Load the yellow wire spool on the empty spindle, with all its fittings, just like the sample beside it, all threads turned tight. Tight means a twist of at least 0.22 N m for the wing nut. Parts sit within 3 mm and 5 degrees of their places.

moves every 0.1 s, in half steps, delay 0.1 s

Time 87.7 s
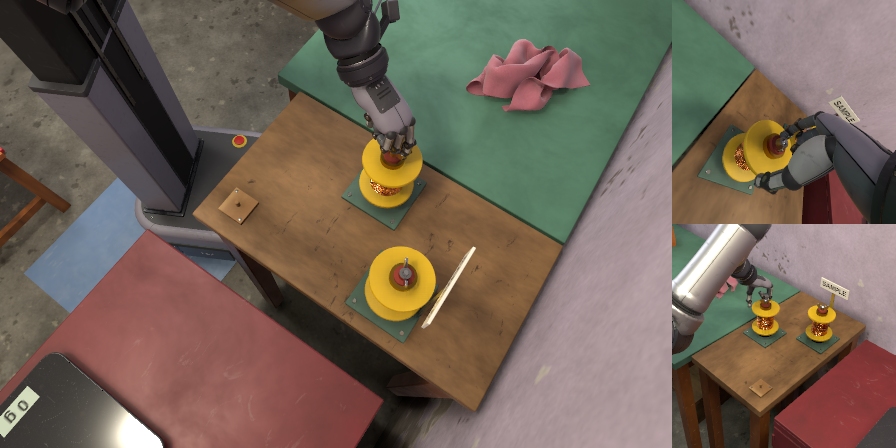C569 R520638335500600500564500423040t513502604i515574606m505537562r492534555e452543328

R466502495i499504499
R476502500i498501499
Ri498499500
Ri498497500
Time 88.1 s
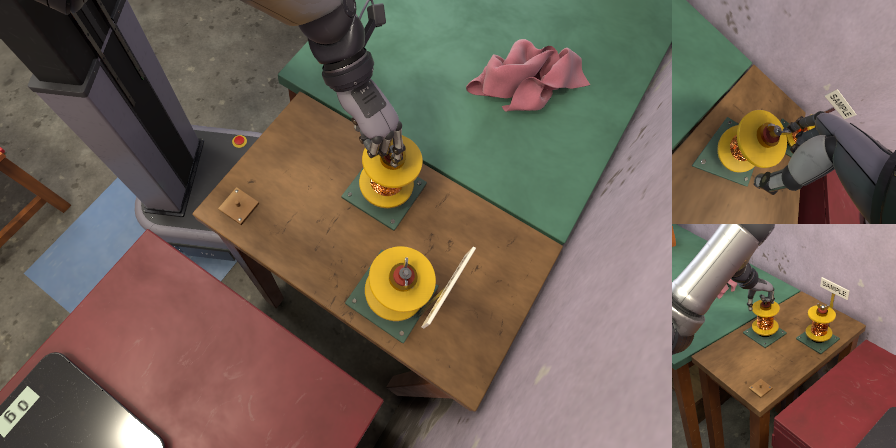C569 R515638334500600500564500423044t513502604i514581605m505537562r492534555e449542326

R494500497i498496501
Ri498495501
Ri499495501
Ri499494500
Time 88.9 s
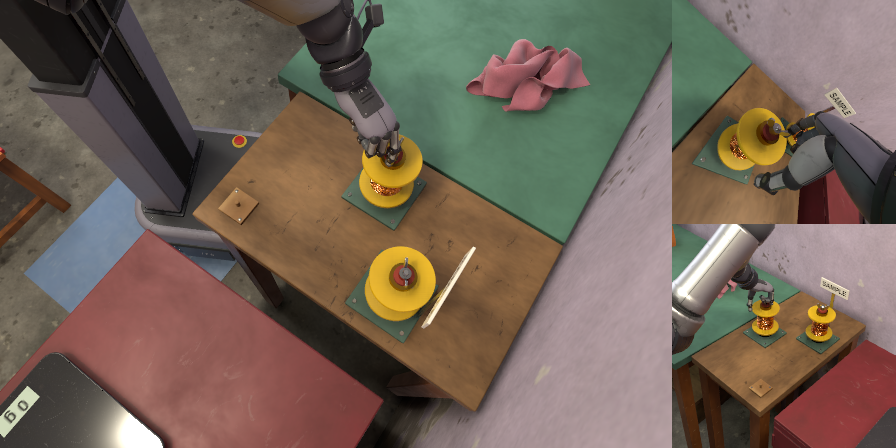C569 R515638334500600500563500423042t513502604i512576605m505537562r492534555e448542326

R479500526i501497501
R489500535
R504500543
R521502538
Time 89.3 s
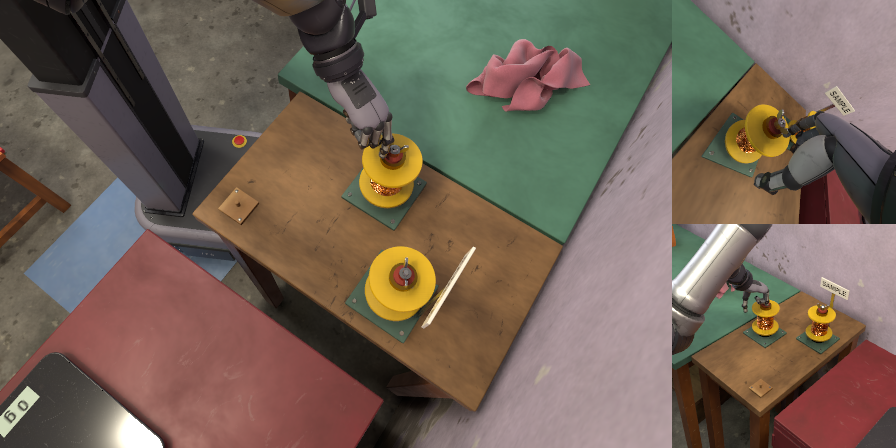C569 R513638338500600500563500423042t513502604i512577605m505537562r492534555e448541327

R538502526i502496500
R546502506
R546502484
R533500467i503500500
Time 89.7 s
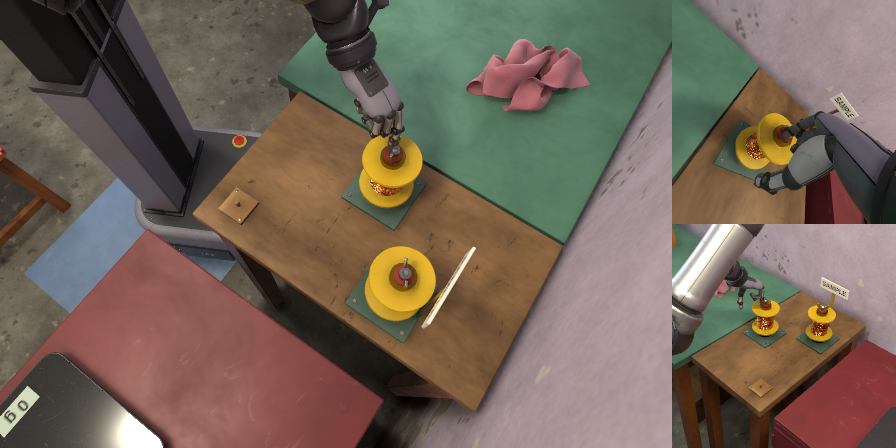C569 R518638341500600500563500422040t513502604i512572605m505537562r492534555e453542331

R517502451i502504500
R497502449i501506500e494512475
R482500456i500507500
R471500469i499507500
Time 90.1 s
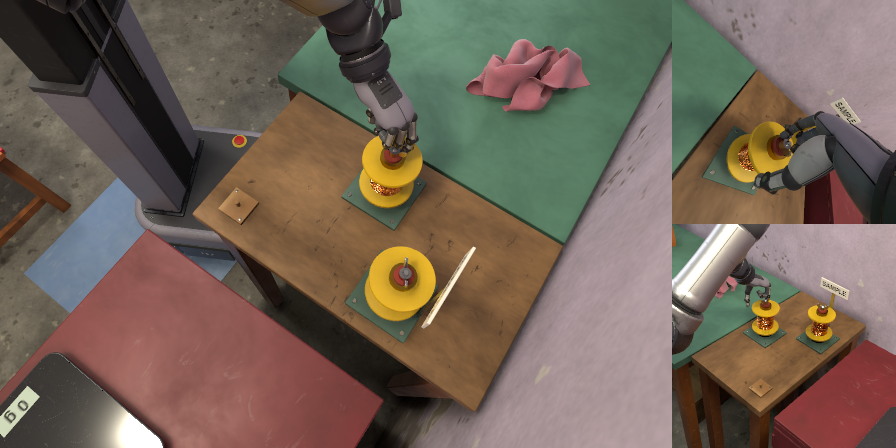C569 R521638336500600500564500423040t513502604i515572606m505537562r492534555e453543329

R468502479
R469502489i499504499
R472502493i498501499
R472500503i498499500
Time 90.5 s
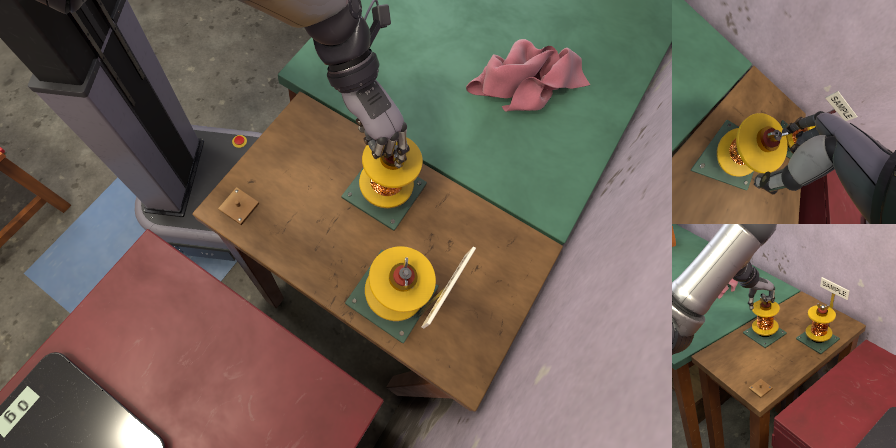C569 R517638333500600500564500423044t513502604i515580605m505537562r492534555e449543325

R469500511i498497500
R470500523i499495501
R477500532i500494501
R488500537
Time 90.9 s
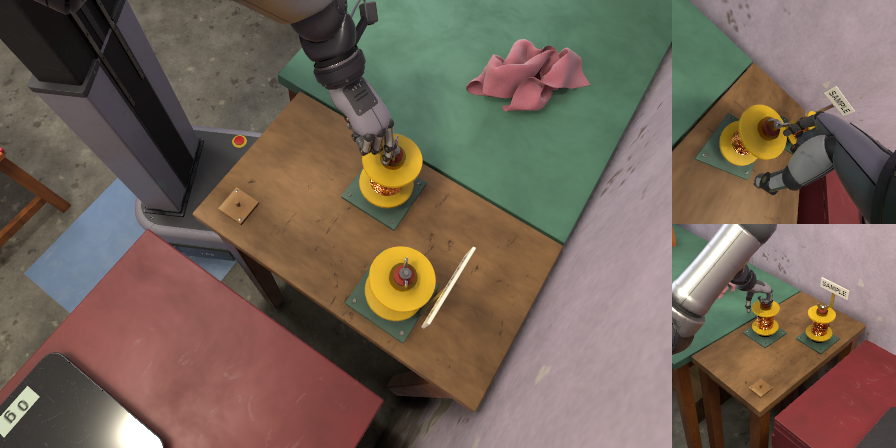C569 R513638335500600500563500423043t513502604i512578605m505537562r492534555e447542325

R498502538
R505502533
R510502527
R510500517
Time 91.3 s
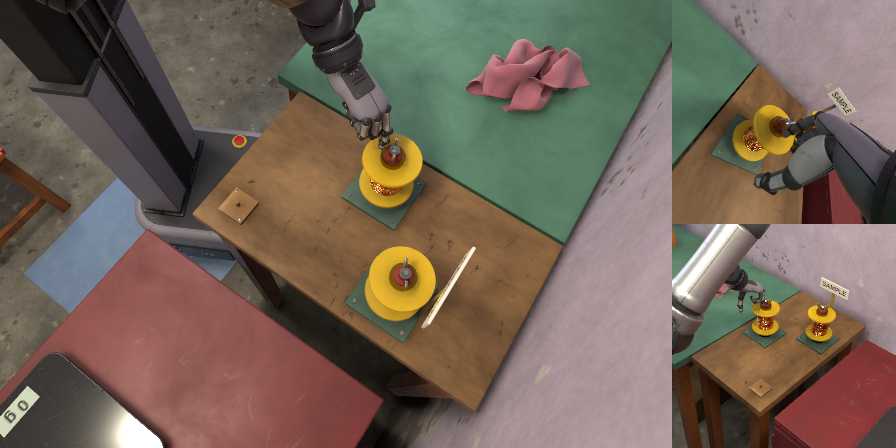C569 R513638341500600500563500423042t513502604i512576606m505537562r492534555e450541328

R509500511
hold
hold
hold
